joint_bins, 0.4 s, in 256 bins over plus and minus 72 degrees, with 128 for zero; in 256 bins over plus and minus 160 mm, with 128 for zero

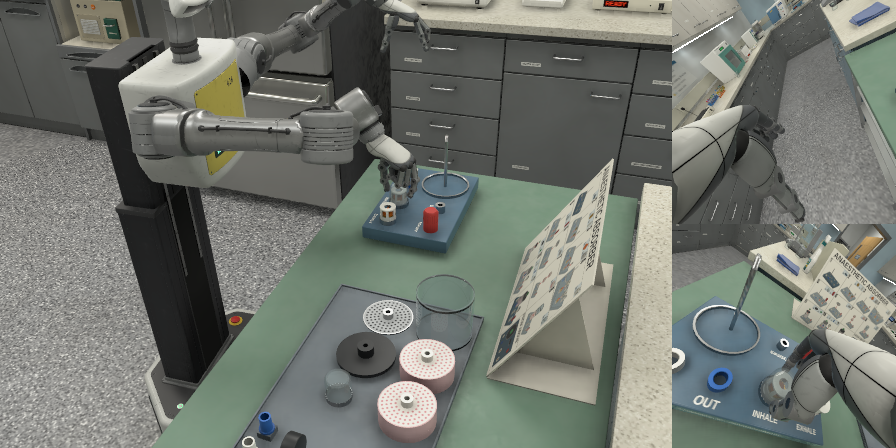R joints 94 24 -94 120 57 -94 134, 539 76 83, -1 0 -100, 96 -28 -1, 31, tips 13 18 134, 16 82 136, 7 49 67, -11 47 60. L joints -5 79 37 132 72 -100 50, 444 541 274, -1 -1 -100, -93 -36 1, 104, tips 9 10 133, 25 -112 135, 7 -113 135, -11 -113 131. Torso joints 702. Base. Camera 888 -1304 954, -29 77 -56, 95 31 -7

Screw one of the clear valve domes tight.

126 148 120 134 103 185 59 80 128 127 128 128 129 128 128 128 133 128 126 133 128 128 128 128 128 128 128 255 128 128 128 128 128 128 128 128 128 128 128 128 128 128 128 128
